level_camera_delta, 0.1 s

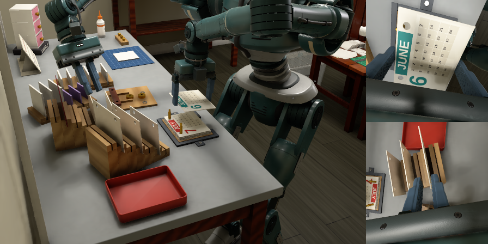R -223 454 942, 37 82 -43, -78 2 -63, 16. L 29 574 1118, -7 100 -2, 92 7 38, 99. Base. Camera 1464, 0 51 86, 100 0 0

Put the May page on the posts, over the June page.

R499502500499500501500 L502517501502499492494 B500500500
